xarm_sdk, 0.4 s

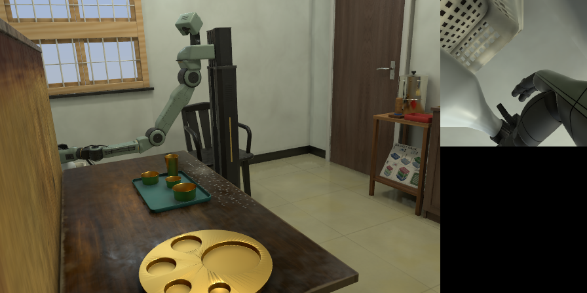R 877 -15 709, 52 -84 15, 85 50 -15, 102, tips 19 -4 149, 31 117 150, 8 116 150, -13 49 80. Base. Camera 482 2033 1185, -26 -93 -25, -96 28 -5
arm.set_servo_cartesian([876.5, -14.7, 708.7, -43.4, 77.7, -102.2])
arm.set_gripper_position(751)
arm.move_thumb(19.1, -4.5, 149.1)
arm.move_index(30.6, 116.5, 150.2)
arm.move_middle(7.8, 116.2, 149.6)
arm.move_ring(-13.1, 48.6, 79.8)
base.move(0.0, 0.0, 0.0)

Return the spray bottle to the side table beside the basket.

arm.set_servo_cartesian([857.3, 16.3, 736.4, -43.6, 77.4, -102.7])
arm.set_gripper_position(757)
arm.move_thumb(15.1, -5.5, 148.1)
arm.move_index(30.7, 117.1, 150.1)
arm.move_middle(7.8, 116.1, 149.7)
arm.move_ring(-13.2, 48.7, 79.8)
base.move(0.1, 0.0, 0.0)
